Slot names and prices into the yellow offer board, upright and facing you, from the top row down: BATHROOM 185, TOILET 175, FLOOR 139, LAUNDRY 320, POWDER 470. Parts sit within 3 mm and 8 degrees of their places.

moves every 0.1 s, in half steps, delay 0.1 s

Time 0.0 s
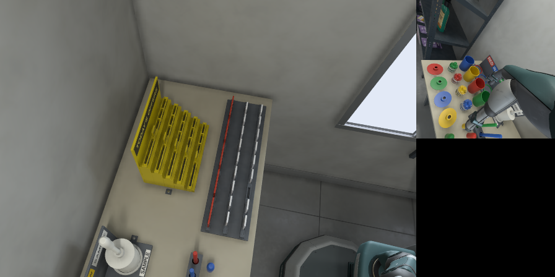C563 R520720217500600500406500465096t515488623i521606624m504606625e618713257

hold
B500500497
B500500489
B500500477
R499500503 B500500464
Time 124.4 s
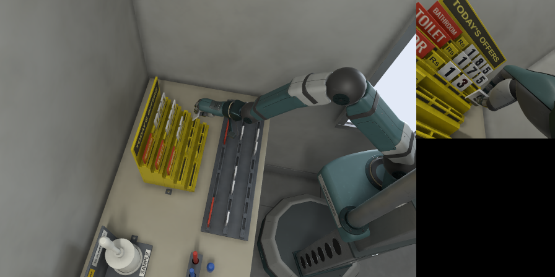C563 R496773420458585531418450527000t515536624i517552625m506544563e593672376

R467508511504498507500
R480506504
R492506502
R497504499501500502500
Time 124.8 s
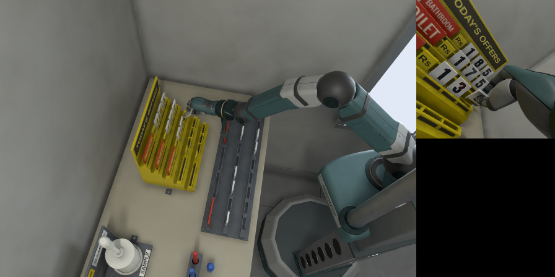C563 R490775422454583532420446525000t515536624i517552625m506544563e590678377

R500504500
hold
hold
hold
R500506500
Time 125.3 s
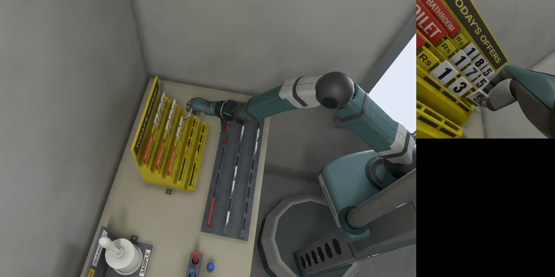C563 R490775422454582533420445525000t515536624i517552625m506544563e589679377

R498512501
R498514501499500498500
R499512498
R499506494500498500500
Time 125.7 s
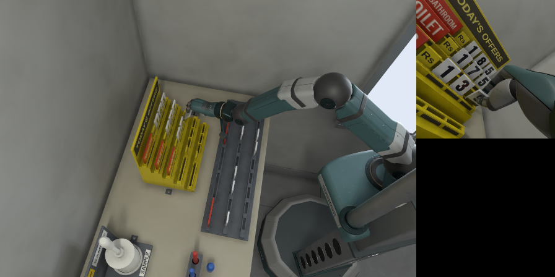C563 R489778423454583532420446525000t515536624i517552625m506544563e588680378

R497502490499498498500
R492500493494498489500
R490498498490500478500
R490498503488500473500
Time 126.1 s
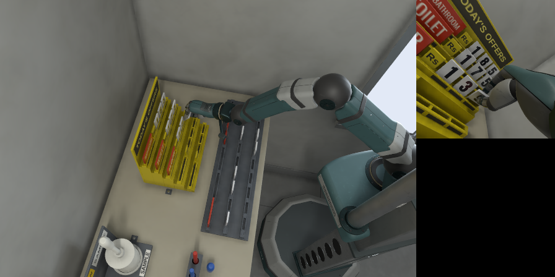C563 R488779421458586530417450525000t515536624i517552625m506544563e588681377

R488498504487500471500
R488500504487500471500
R488500504488500473500
R490502503
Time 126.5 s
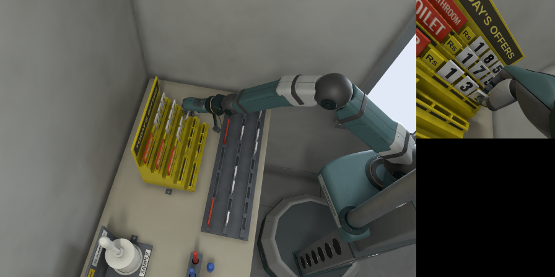C563 R487779422476595521409471529000t515536624i516552625m506544563e588680377

R488504504499500498500
R492506506503500505500t503510497m500501499
R496506509504502507500
R499504507
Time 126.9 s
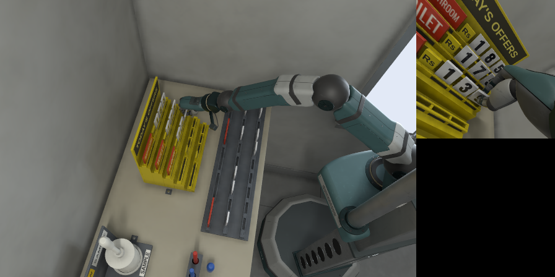C563 R485779423478595521408473529000t515536624i516552625m506545563e587682378

R502502504502500504500
R501500502501500502500
hold
hold
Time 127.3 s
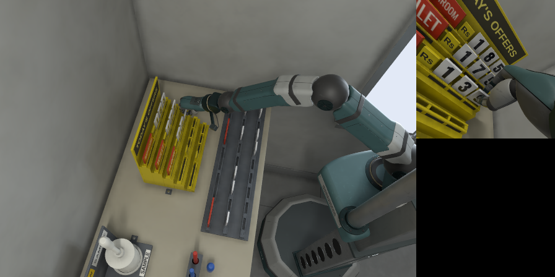C563 R485780423476595522409471529000t515537624i516553625m506545563e587682378

R499504503501500502500
R498508505502500504500
R498510505
R499508503t501507498i501493498
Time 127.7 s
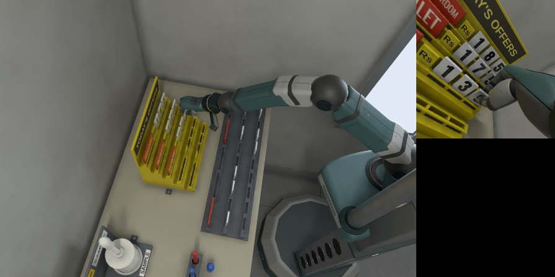C563 R485781424475594522409469529000t515537624i516553626m506545563e587683378

R500502500t500502499i500498499
Rt500499500i500501500
R500498500t501496500i500503499
R500496500t501495500i500504499
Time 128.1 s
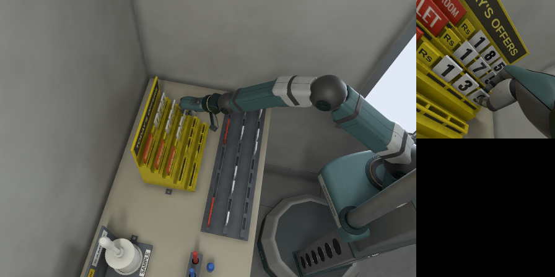C563 R485781424475594522409469529000t515536624i516554626m506545563e586684378

Rt501491500i499511499m500499505
R500494500t500495500i499509500m500499504
R500486500t500499501m500499507
R503474496m500501504
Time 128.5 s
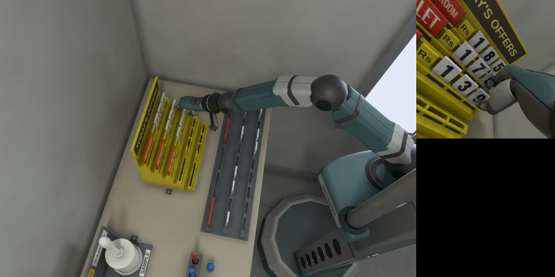C563 R484780424475594522409469529011t515528624i516564625m506544567e587683378

R508462480498500501500m500501504
R513460461496498500500m500500502
R519478433490498498500m500500502
R524504410487496498500m500500502
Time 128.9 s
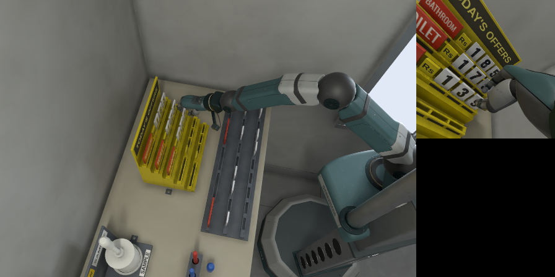C563 R486773419475595520409469529010t515530625i515565625m507544571e589678376

R529520396486494496500
R528522395486494496500
R528522395486494496500m500499501
R528520395486494496500
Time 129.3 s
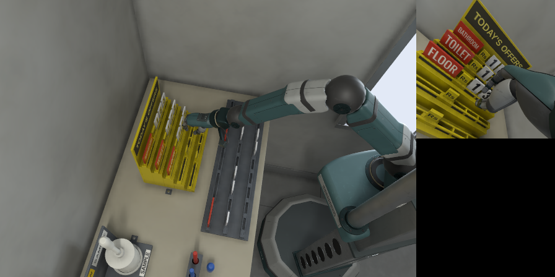C563 R492777398476597510408474528010t515530625i515565625m507544573e591672369

R529522394486494496500m500499501
R527520393486494496500
R527522393488492495500
R527522393488492495500
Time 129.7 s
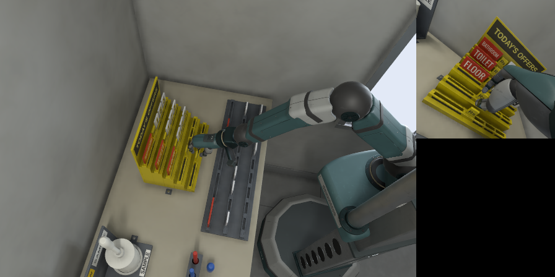C563 R498781377478598501406479527009t515530625i515565625m507543574e592668361

R528522395487492493500
R528520392487492493500
R527520393489490492500
R528522395490490494500
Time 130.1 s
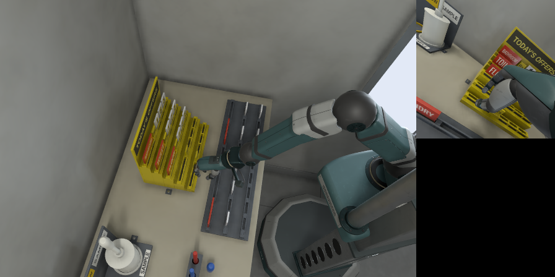C563 R504786355483598491404485522009t515530625i515565625m507543574e592667353

R523524404490492494500
R522526414492494493500
R516526432492494493500
R513524448493496495500
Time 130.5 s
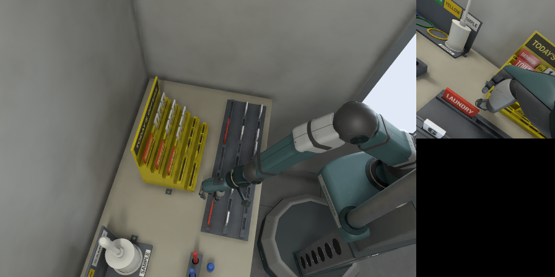C563 R509791337488598484402491518009t515530625i515565625m507543574e591668346

R509518466
R507512478496500497500
R502506490
hold
